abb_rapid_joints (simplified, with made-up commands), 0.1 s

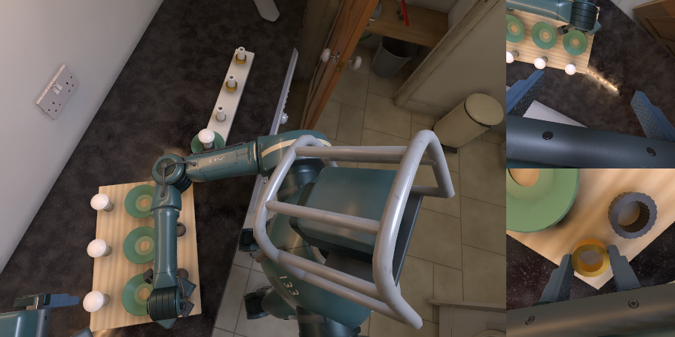R joints 76 5 -86 96 -104 93 127, 371 68 28, 0 1 -100, -60 -80 -1, 43. L joints 152 5 -135 51 -24 110 -148, 447 102 476, 0 0 -100, 0 100 0, 110. Torso joints 421. Base. Camera 227 49 903, -11 -38 -92, -99 12 7
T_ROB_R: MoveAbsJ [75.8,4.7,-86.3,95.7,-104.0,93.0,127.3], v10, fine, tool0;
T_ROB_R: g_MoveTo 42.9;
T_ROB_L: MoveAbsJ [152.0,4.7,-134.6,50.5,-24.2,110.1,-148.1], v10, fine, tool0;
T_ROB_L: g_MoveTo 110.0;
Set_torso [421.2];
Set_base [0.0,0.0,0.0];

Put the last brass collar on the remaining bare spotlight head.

T_ROB_R: MoveAbsJ [78.7,7.8,-83.1,98.6,-100.5,96.0,127.6], v200, fine, tool0;
T_ROB_R: g_MoveTo 36.9;
T_ROB_L: MoveAbsJ [151.9,4.6,-134.6,50.5,-24.2,110.1,-148.1], v10, fine, tool0;
Set_base [-0.2,0.1,0.0];
